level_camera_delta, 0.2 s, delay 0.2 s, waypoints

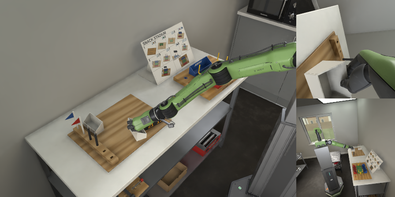R -79 949 891, -50 68 53, -75 -3 -66, 0, tips 16 43 123, 20 55 126, 5 53 125, -12 49 121. Base. Camera 1917, 0 65 76, 100 0 0

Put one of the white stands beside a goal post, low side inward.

R468440429502502506500t504535479i499474487m500488494r500500500 B500500500
